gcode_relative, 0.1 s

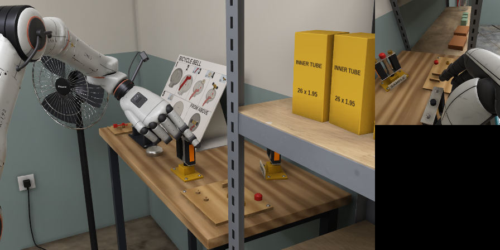R 718 99 122, 58 -26 -78, -41 -91 0, 90, tips 22 -9 177, 22 142 178, 9 62 101, -14 57 91, -31 57 78. Camera -137 -647 506, 73 62 -30, 64 -77 -4

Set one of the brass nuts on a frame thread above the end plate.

G91 G1 X0.0 Y0.0 Z0.0 A0.0 B0.0 C0.0 S99.7
